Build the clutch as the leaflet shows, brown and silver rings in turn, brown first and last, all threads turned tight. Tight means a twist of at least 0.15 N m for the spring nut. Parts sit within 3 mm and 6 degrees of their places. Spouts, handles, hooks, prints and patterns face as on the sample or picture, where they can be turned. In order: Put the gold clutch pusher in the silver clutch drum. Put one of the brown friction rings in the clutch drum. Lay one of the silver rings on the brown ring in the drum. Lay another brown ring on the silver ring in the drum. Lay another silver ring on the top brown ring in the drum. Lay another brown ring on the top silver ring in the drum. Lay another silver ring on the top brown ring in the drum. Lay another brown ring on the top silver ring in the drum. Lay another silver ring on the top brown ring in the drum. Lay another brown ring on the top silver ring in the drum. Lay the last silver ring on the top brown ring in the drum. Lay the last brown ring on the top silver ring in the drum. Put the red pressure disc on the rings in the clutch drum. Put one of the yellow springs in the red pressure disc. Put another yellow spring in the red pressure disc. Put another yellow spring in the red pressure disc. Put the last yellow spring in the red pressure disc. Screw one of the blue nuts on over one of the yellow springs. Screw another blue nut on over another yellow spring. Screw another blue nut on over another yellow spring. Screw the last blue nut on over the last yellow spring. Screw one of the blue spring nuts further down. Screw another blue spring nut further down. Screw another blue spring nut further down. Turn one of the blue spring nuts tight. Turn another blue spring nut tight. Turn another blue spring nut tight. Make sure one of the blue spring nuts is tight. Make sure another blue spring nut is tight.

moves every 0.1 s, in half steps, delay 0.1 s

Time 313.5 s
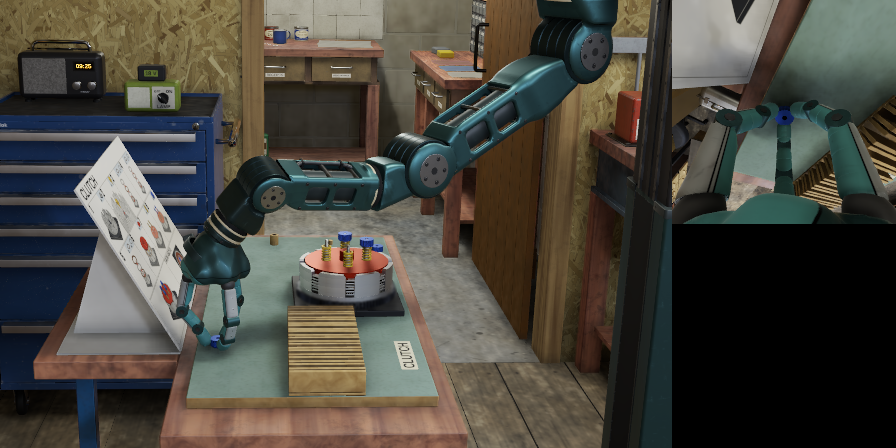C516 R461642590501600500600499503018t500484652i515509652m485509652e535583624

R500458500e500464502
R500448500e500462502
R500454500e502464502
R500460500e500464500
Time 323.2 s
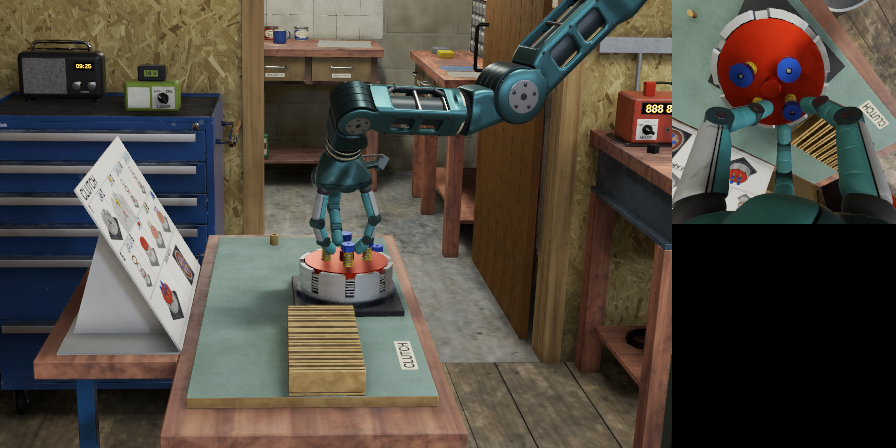C516 R506619636501600500523500403034t500476652i526515654m481511653e572557641

R517500477i491495497
R529500490
R530500502i499500500
R532502503t500504500i502501501
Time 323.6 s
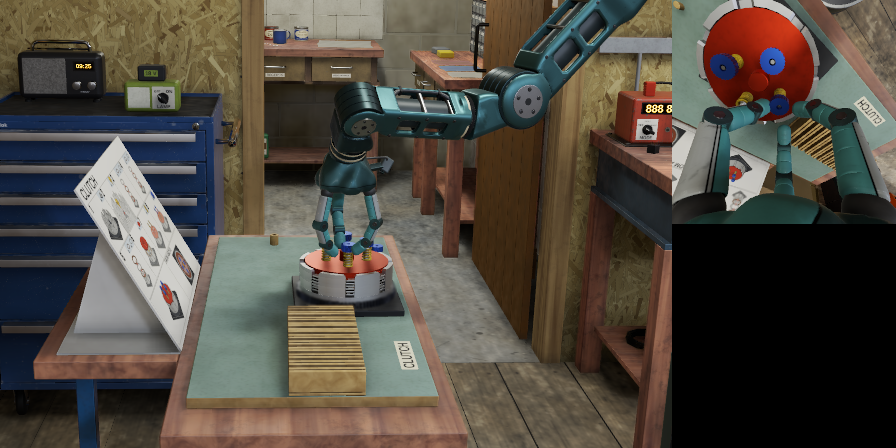C516 R508619633500600500523500403030t500473653i517510651m480512653e574559639

R531500500t500506499
R520500510t500507499
R509500526t500508498i501501500
R496502530
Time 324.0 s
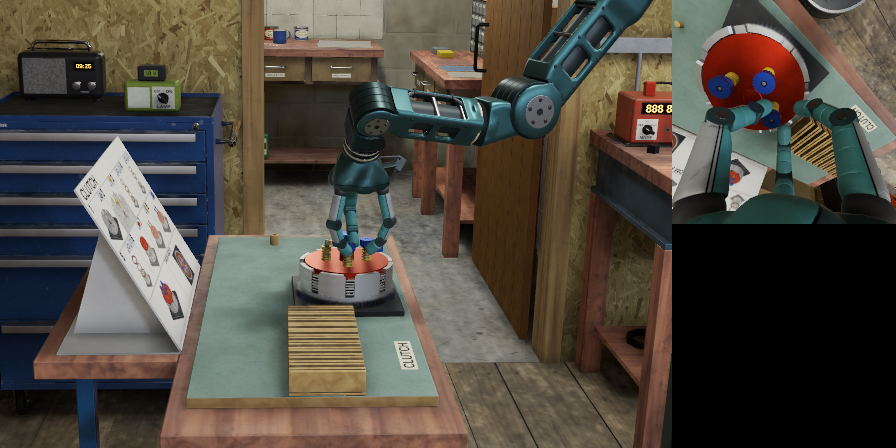C516 R513619635500600500523500403029t500477653i519511652m480512653e578563641

R486502526t500500499
R484502525t500498500
R484500525m505497498
R479500512m507496497
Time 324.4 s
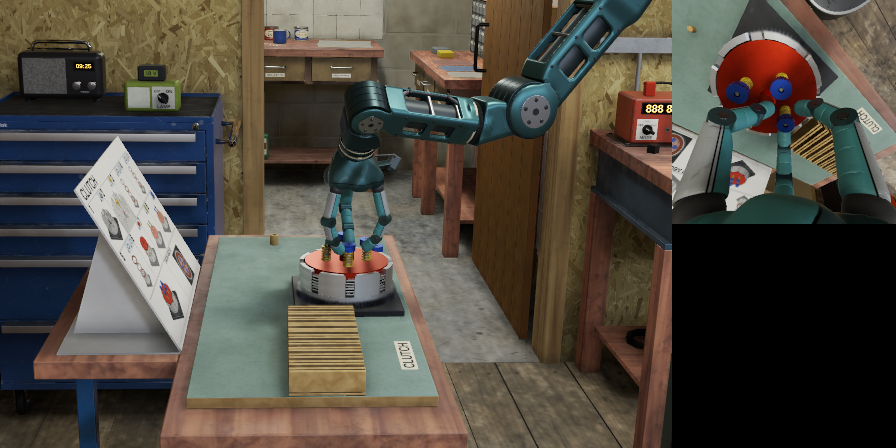C516 R511619639500600499523499403033t500478652i520511652m475515654e578563643

R473500494t500499500m508496497
R475500481
R485500474m500500501
R486498470m498501501
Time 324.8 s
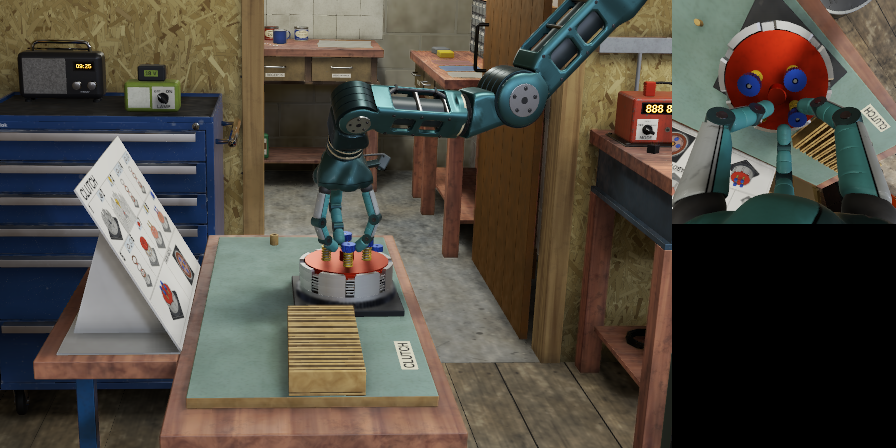C516 R507619639501600500523500403031t500477652i525514654m482510651e573559642

R485500472i494496498
R499500475i493496498
R519500479i492495497
R529500490
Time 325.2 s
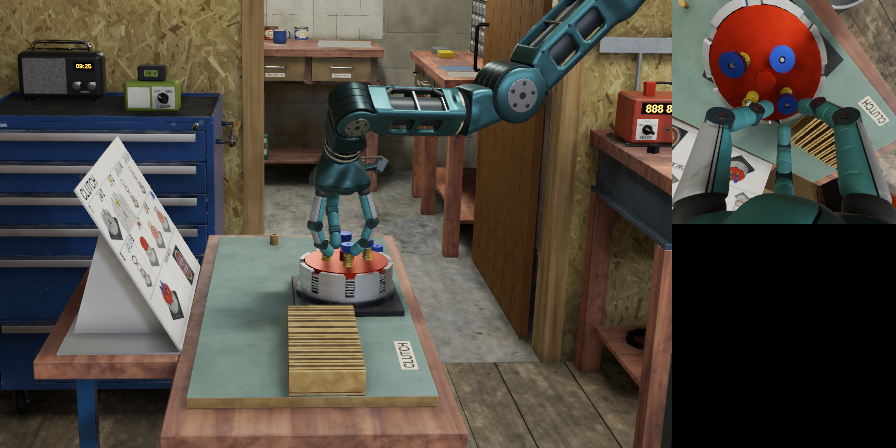C516 R506619633501600500523500403030t500477652i521512653m480512652e571556640

R530500502i499500500
R532502503i502501501
R531502500t500505499
R520502510t500507499
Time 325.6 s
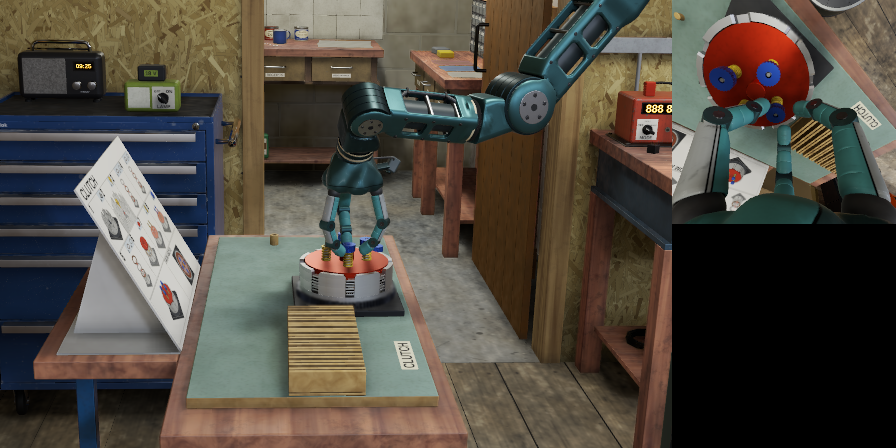C516 R511619633500600500523500403032t500472653i519511652m480512652e576561640

R509500524t500507498
R496500530t500506498
R486500526t500500499
R484502527t500498501
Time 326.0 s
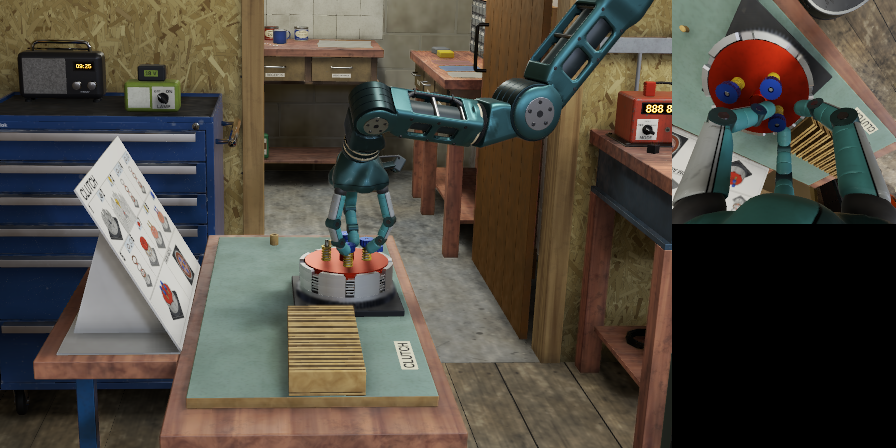C516 R513619637500600499523499403031t500480652i520511652m476514653e579564643

R486502526t500497501m505497498
R479502512m507496498
R473500494m508496498
R475498481
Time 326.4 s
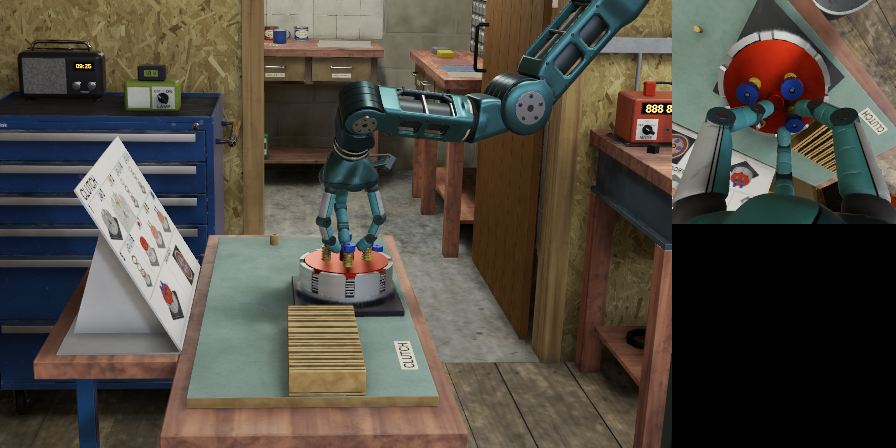C516 R509619640501600499523499403030t500477652i520511652m479512652e576562644

R485500474m501500500
R486500470m498501501
R485500472i494496498
R499500475i492496497
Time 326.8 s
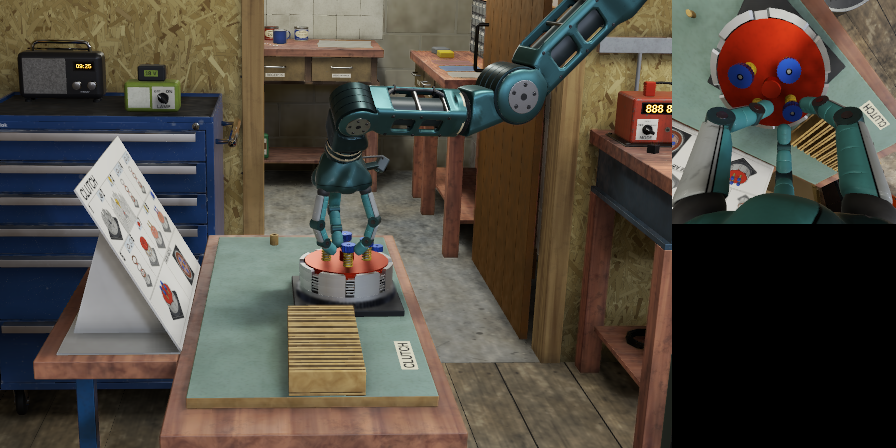C516 R506619636501600500523500403033t500477652i526515654m481511652e572557641

R519500479i491495497
R529500490
R529498500i500500501
R532502503i502501501
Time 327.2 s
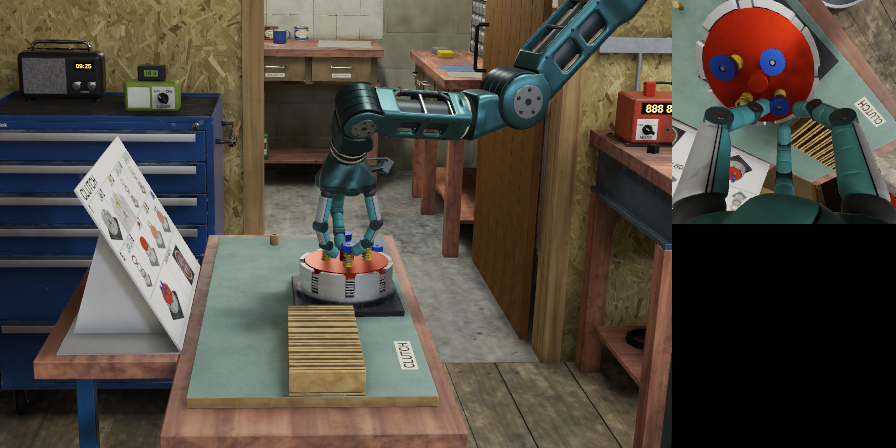C516 R508619633500600500523500403030t500473654i517510651m480511653e574559639

R531502500t500506499
R522502511t500507498
R509500526t500507498
R496500530t500506498
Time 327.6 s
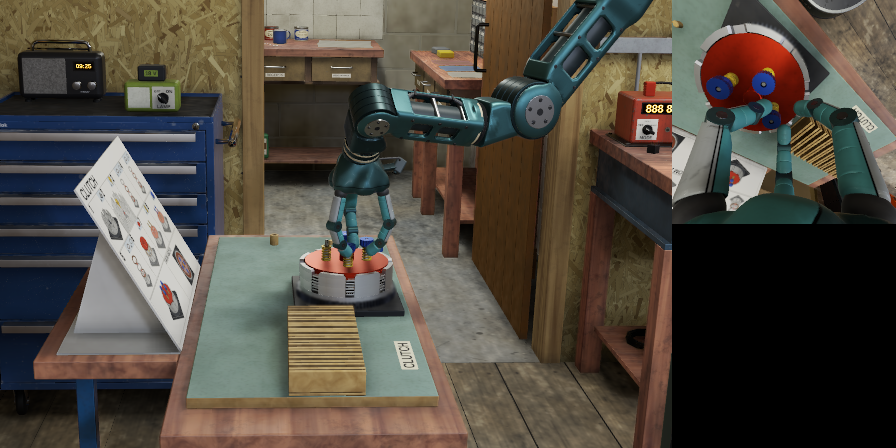C516 R513619635500600500523500403029t500477653i520511652m480511653e578563641

R484500525t500500499
R484502525t500498500m503498498
R486502526t500497501m505497498
R479502512m507496497
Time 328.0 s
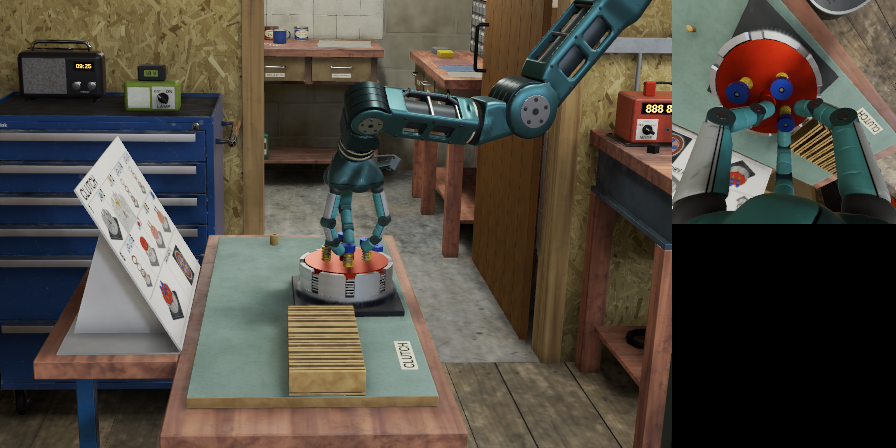C516 R511619639500600499523499403032t500478652i520511652m475514654e578563643

R473500494
R475498481
R489500475m500500501
R505500478
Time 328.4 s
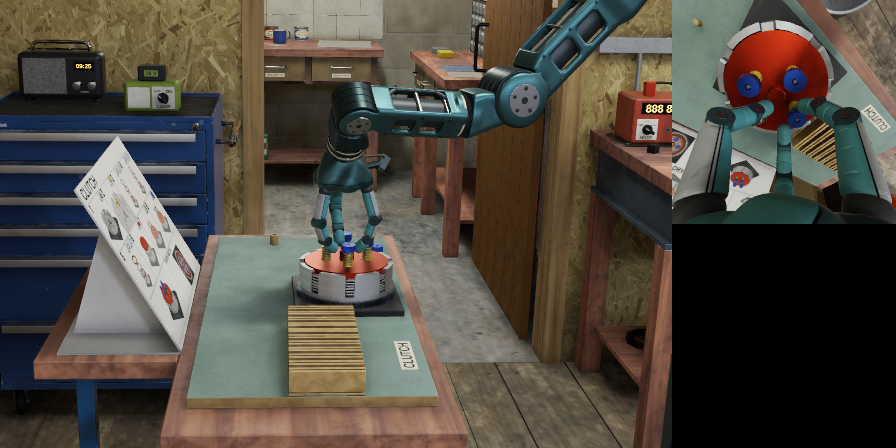C516 R507619639501600500523500403032t500477653i524514654m482511651e573559642

R515500485i494497498m498501501
R515500495i495497498
hold
Ri500500501
